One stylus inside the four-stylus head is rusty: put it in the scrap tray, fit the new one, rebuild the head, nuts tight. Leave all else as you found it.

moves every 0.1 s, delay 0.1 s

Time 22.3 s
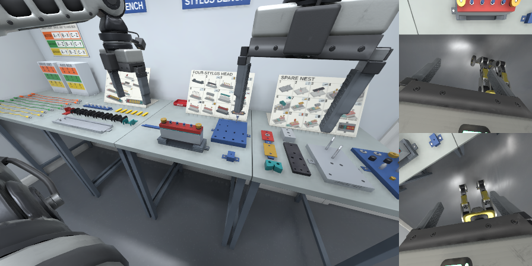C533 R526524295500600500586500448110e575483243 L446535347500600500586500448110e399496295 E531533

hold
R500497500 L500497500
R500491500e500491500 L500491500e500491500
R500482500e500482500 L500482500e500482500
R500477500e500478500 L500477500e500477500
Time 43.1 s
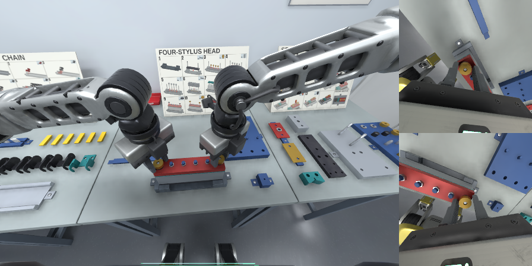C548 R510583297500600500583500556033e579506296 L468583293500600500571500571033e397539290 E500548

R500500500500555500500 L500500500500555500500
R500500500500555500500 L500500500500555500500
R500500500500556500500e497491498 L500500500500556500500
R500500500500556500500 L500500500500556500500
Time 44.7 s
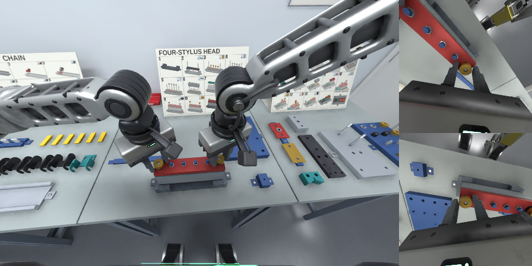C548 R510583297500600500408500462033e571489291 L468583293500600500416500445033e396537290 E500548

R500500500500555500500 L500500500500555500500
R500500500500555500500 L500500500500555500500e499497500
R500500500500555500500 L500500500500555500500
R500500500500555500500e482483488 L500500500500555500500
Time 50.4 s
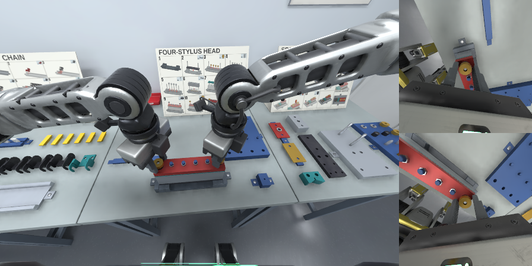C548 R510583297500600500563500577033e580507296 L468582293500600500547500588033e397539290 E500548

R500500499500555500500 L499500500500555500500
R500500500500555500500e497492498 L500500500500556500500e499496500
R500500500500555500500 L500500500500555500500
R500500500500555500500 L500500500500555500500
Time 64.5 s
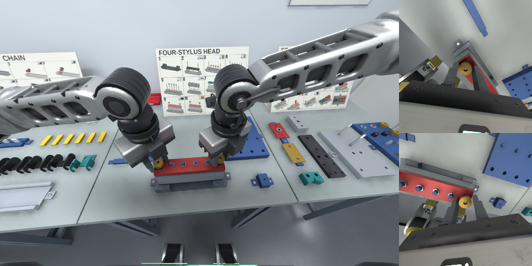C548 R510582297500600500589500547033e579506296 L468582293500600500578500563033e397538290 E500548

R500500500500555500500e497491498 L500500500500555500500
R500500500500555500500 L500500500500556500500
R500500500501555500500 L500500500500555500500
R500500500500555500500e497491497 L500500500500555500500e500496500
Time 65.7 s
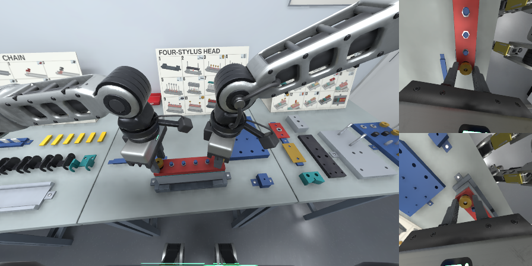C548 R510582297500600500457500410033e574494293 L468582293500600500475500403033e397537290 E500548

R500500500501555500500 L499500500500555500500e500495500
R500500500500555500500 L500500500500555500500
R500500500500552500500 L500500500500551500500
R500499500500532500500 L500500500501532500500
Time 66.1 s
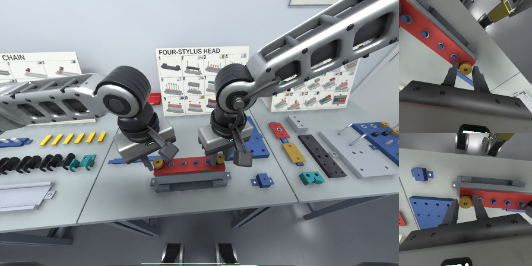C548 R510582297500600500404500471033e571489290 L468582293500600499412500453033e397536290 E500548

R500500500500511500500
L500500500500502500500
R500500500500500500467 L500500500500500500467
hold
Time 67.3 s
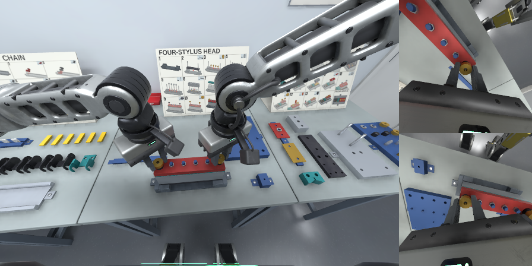C548 R510582297500600500421500439026e572490291 L468582293500600500434500425027e397537290 E500548

R500500500500445500500 L501500500500445499500
R500500500500445500500 L501500500500445500500e501498501
R500500500500445500500 L501500500500445500500
R500500500500445500500e504509503 L501500500500444500500
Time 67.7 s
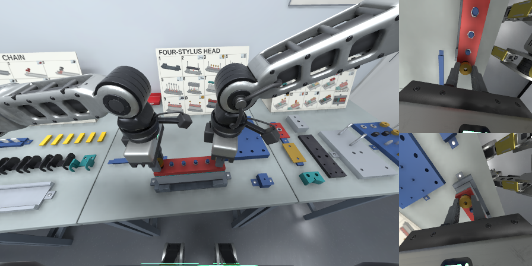C548 R510582297500600500492500400026e575496293 L468582293500600500511500401027e397537290 E500548

R500500500500445500500 L501500500500444500500
R500500500500444500500 L501500501500445500500
R500500500500444499500e503508503 L500500501500445500500
R500500500500445499500 L500500501501445500500
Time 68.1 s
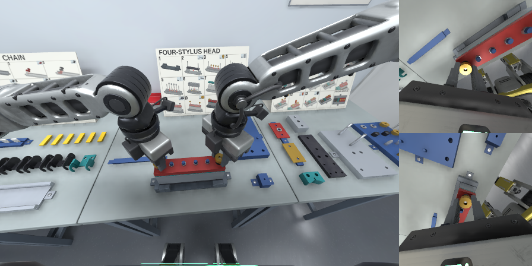C548 R510582297500600500569500427026e578500294 L468582293500600499581500442027e397537291 E500548

R500500500500445500500 L500500501501445500500
R500500500499445500500e503507502 L500500501501445500500
R500500500500445499500 L500500501501444500500
R500500500500445500500 L500500501500444500500
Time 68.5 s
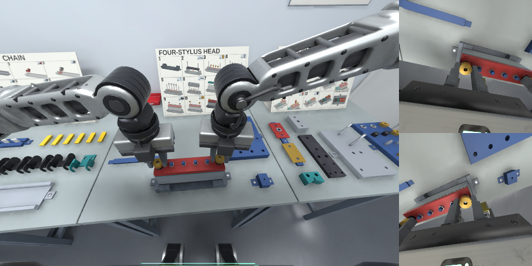C548 R510582297500600500600500501026e579504296 L468582293500600500598500521027e397538290 E500548

R500500500500445500500 L500500501500445500500e499499500
R500500500500444499500e501504501 L500500500500445500500
R500499500500448499500 L500500500501449500500
R500498500500468500500 L500498500500468500500
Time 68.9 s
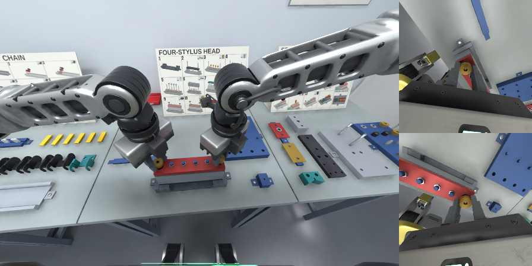C548 R510582297500600500566500575026e580507296 L468582293500600500551500586027e397538290 E500548

R500497500500489500500 L500496500500488500500
R500497500
hold
hold
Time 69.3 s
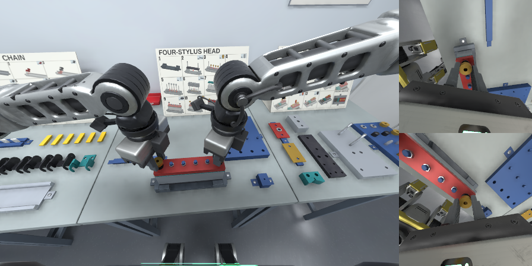C548 R510581297500600500551500586026e580507296 L468581293500600500533500594027e397538290 E500548

hold
R501490500 L499490500500501500500
R503482501500502500500 L497481501500503500500
R512484502500507500500 L488483502500508500500
R521491504500512500500 L479491504500513500500
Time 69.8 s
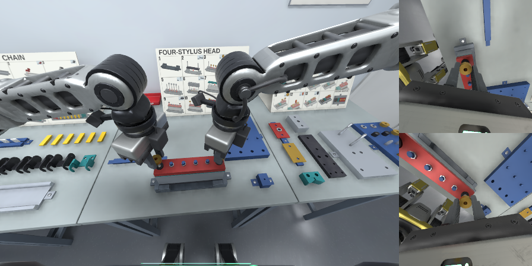C548 R511577297500600501552499585026e581506295 L468577293500600500535500594027e397535290 E500548

R526495506500515500500 L474496505500516500500
R528499506499517500500e523500485 L472499505500517501500
R527502506500517500500e523499484 L472500505500518501500
R526504505500517500500 L473501505500518500500
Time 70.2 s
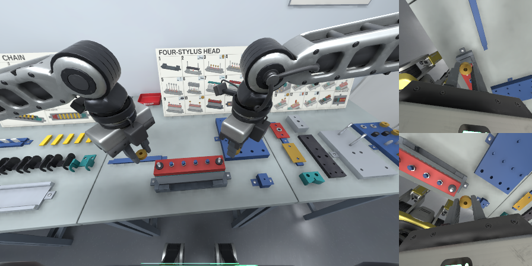C548 R521575299500600500569500572026e592505289 L457574295500600500555500583027e387534283 E500548

R523508504500517499500 L476504504500518500500
R518514504500517499500 L479508504500518501500
R512523503500517500500 L483514504500518501500
R507532502500517500500 L487519503500518500500
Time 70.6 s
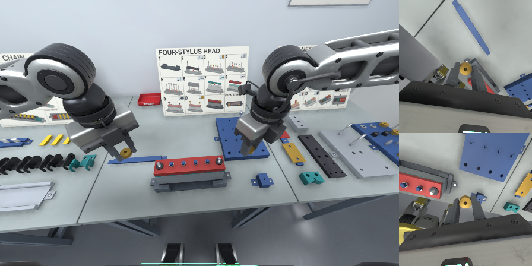C548 R531578302500600500585500552026e599508284 L446576297500600500576500565027e380535273 E500548

R503537501500517500500 L492526501500518500500
R501539501500517500500e497516508 L496532501500517500500
R500540500501516500500e495516509 L499534500500517500500
R500538500501515500500e493518509 L500535500500518500500
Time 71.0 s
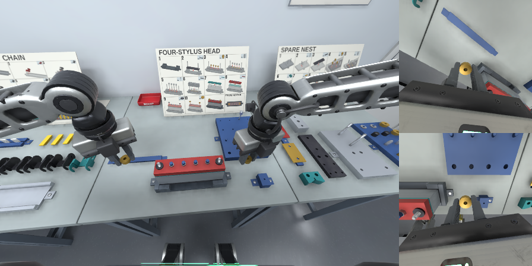C548 R533594302500600500596500528026e599515286 L443587298500600500591500543027e377539269 E500548

R500530500500512500500e497516506 L500535500500518500500
R500521500500508501500e496511504 L500533500500516500500
R500516500500504500500e498508503 L500527500501513500500
R500512500 L500520500501510500500
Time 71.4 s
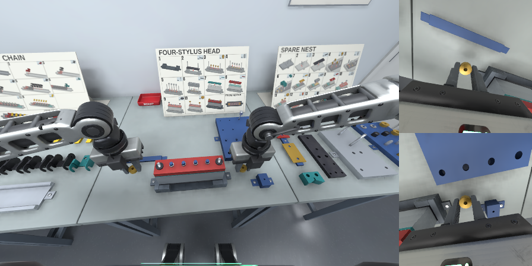C548 R533608302500600500600500510026e597521289 L442603298500600499598500517027e377544267 E500548

R500507500 L501515500500505500500
L501512499
L500507499
hold
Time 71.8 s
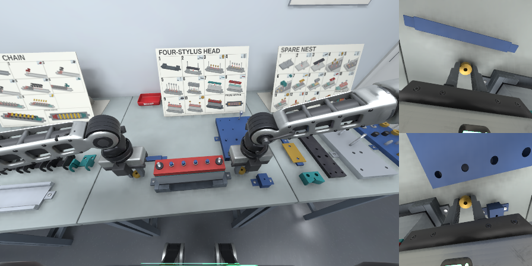C548 R533611302501600500600499509026e596523290 L443610298500600500600500508027e378546267 E500548

hold
R500500500500500500514 L500500501500500500514
hold
L500500500
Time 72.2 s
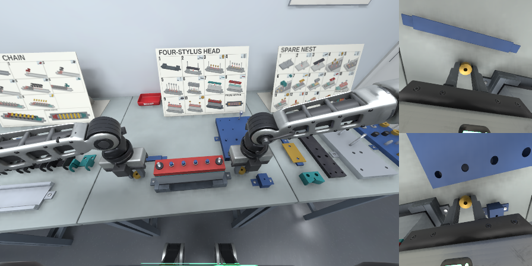C548 R533611302501600500600499509040e596523290 L443611298500600500600500508040e378547267 E500548

hold
R500494500 L500494500
R500484500 L500482500
R500472500500501500500 L499469500500507500492e495484500
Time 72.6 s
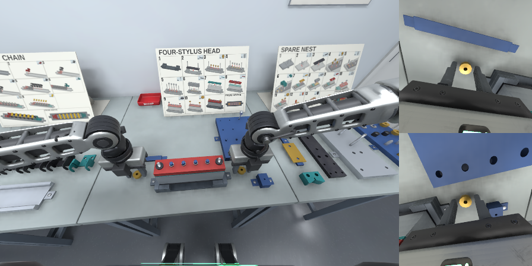C548 R533609302501600500600499509040e597523290 L443609298500600500600500508041e378546267 E500548

R500461500500502501500 L496458499500518500500
R500454500500506500500 L494456498500531500500
R500451499500514500500e505475489 L492462497500543500500
R499451499500521500500e503474489 L490468497499550500500
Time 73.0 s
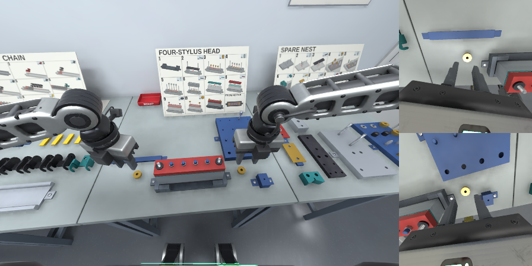C548 R533591302500600500600500501040e600515286 L441591298500600501597500474033e376539266 E500548

R498451500500526500500e501476490 L490471497499552500500
R489457498499531500518e492476497 L491473497500551501500
R473467496499536500500e477475508 L491473497500550501500
R461480495500538500500e465477516 L491477498500544500500
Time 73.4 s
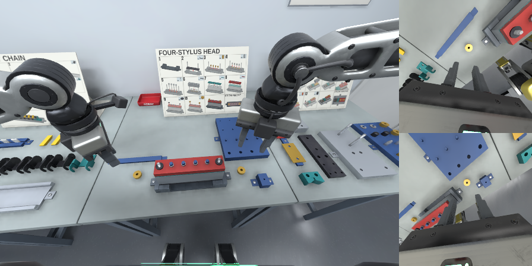C548 R530571301500600500591500460058e599504282 L436579296500600500551500414033e373533263 E500548

R454492493500537500500e458480519 L493482499500534500500
R452499492500536500500e452483519 L496488499500522500500
R451501493500536500500e450485516 L498495499500510500500
R451500493500535501500e450487511
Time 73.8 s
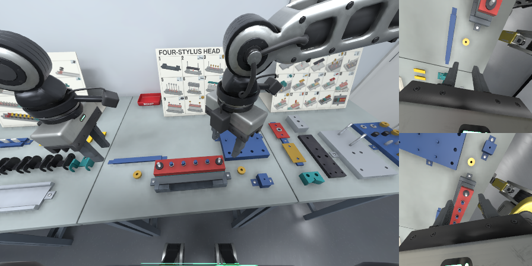C548 R510568298501600500556500417058e581495290 L434571296500600500509500400033e372530261 E500548

R453500493500534501500e452488507
R461503494500528501500
R474509496500519501500
R488510498500510501500
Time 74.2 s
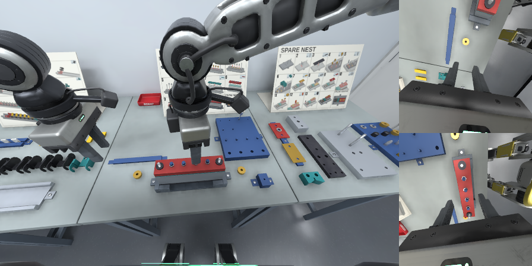C548 R491569295501600500514500401058e561490294 L434572295500600500508500400033e372530260 E500548

R496505499
hold
R500500500500500500500
hold
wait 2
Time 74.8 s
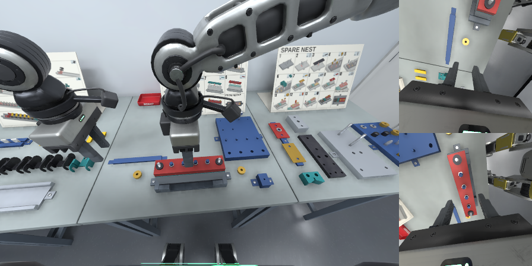C548 R489571295500600500508500400058e557490294 L434572295500600500508500400033e372530260 E500548

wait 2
R500512500
R499525500
R498535500
R499539500
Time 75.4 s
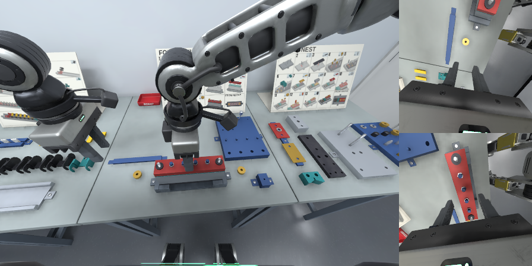C548 R489578295500600500508500400058e555493296 L434572295500600500508500400033e372530260 E500548

R500539500
R500536500
R500529500e489512504
R500521500
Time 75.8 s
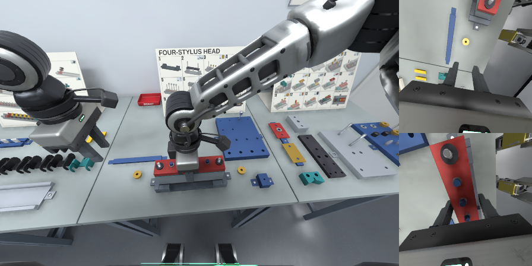C548 R489595295500600500508499400058e551501300 L434571295500600500508500400033e372530260 E500548

R500511500
hold
hold
R500500500501500500460
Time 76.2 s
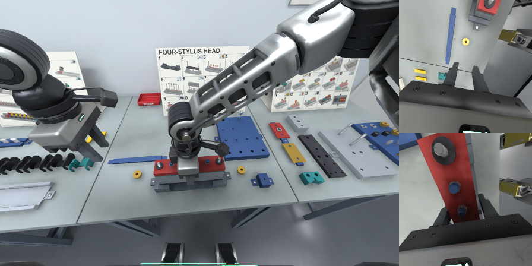C548 R489599295500600500508500400058e548503300 L434571295500600500508500400033e372530260 E500548

R500500500501500500460
R500500500500499500460
R500500500500499500490
R500500500500500500490
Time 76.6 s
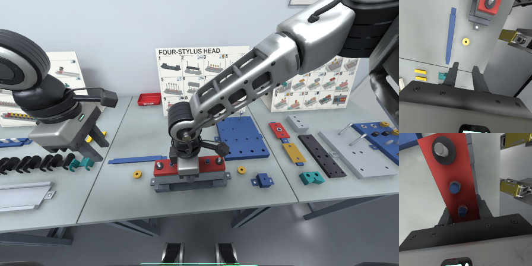C548 R489599295500600500509500400044e548503300 L434571295500600500508500400033e372530260 E500548

R500500500500500500490
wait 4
R500495500
R500490500
R500484500 L500500500
R499478500
R499469500
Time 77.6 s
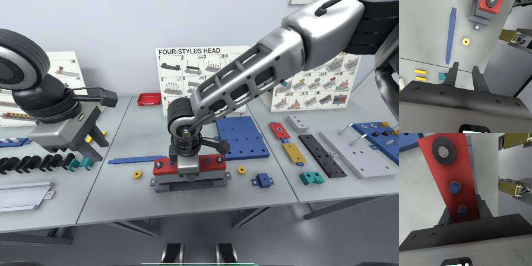C548 R489595295500600500509500400044e549502300 L434571295500600500508500400033e372530260 E500548

R499466500
R500467500
R500470499
R499470500
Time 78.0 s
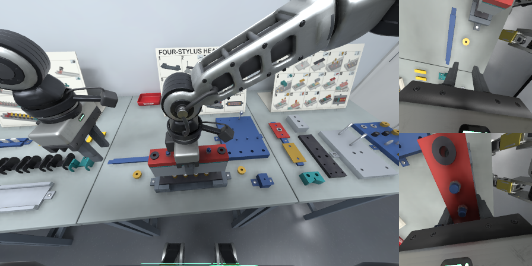C548 R489583295500600500509500400044e553496297 L434571296500600500508500400033e372530260 E500548

R500470500
R500469501
R499470505
R496477518
